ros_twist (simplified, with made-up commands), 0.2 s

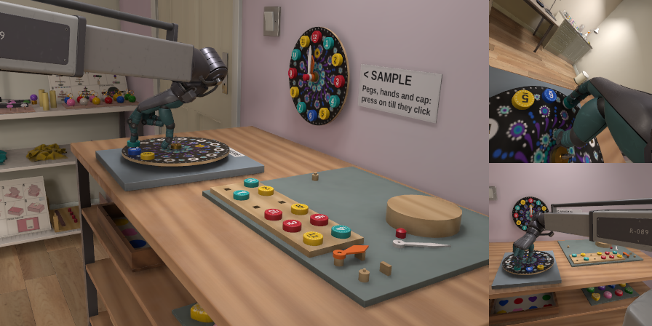R 627 361 66, -8 18 -98, -72 67 18, 60, tips 15 10 122, 24 85 123, 6 85 123, -9 32 79, -19 32 71. Base. Camera 137 -738 350, 55 79 -27, 82 -57 2

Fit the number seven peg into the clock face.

twist: {linear: {x: 0.002, y: -0.007, z: -0.053}, angular: {x: -0.24, y: -0.24, z: -0.02}}
gripper: {position: 0.060}
thumb: {thumb_x: 0.000, thumb_y: 0.000, thumb_z: 0.000}
index: {index_x: 0.000, index_y: 0.000, index_z: 0.000}
middle: {middle_x: 0.000, middle_y: 0.000, middle_z: 0.000}
ring: {ring_x: 0.000, ring_y: 0.000, ring_z: 0.000}
little: {little_x: 0.000, little_y: 0.000, little_z: 0.000}
cmd_vel: {linear: {x: 0.000, y: 0.000}, angular: {z: 0.00}}
